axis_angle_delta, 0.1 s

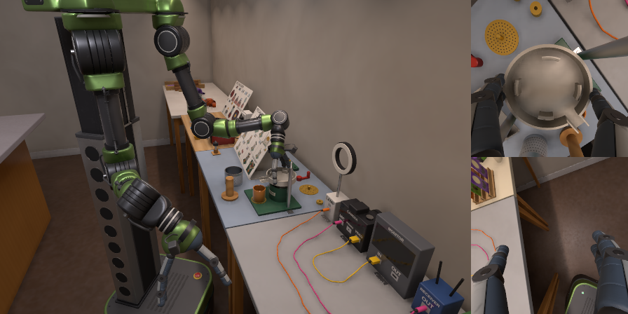R 461 -519 200, 36 -36 -86, -89 -42 -19, 126, tips 0 -75 146, 12 74 147, -12 74 147. L 563 195 128, 19 -5 -98, -23 -97 0, 126, tips 0 71 146, 12 -73 147, -12 -72 146. Base. Camera 679 -938 745, -25 87 -43, 96 27 0

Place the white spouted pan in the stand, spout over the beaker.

right position: 0.0 0.0 0.0
left position: 0.0 0.0 -1.2; rotation: -0.25 -0.97 0.03 0.6; gripper: 11.2; thumb: 0.0 -3.1 0.5; index: 0.0 2.4 0.6; middle: 0.0 2.8 0.6
base: 0.0 0.0 0.0
